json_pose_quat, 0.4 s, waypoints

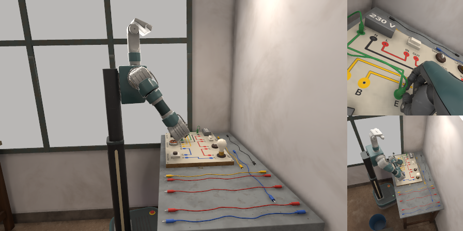R 365 62 843, 7 13 -99, 92 -39 1, 0, tips 13 36 106, 19 54 106, 6 45 62, -10 43 56, -22 42 51. Base. Camera -75 -1246 1323, 27 94 -22, 96 -28 -2
{"arm": {"position": [0.365, 0.062, 0.843], "rotation": [0.035, -0.832, -0.549, -0.064], "gripper": 0.000, "thumb": [0.013, 0.036, 0.106], "index": [0.019, 0.054, 0.106], "middle": [0.006, 0.045, 0.062], "ring": [-0.010, 0.043, 0.056], "little": [-0.022, 0.042, 0.051]}, "base": [0.000, 0.000, 0.000]}

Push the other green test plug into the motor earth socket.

{"arm": {"position": [0.363, 0.065, 0.839], "rotation": [0.034, -0.831, -0.551, -0.062], "thumb": [0.021, 0.059, 0.092], "index": [0.024, 0.032, 0.093], "ring": [-0.010, 0.042, 0.056]}}
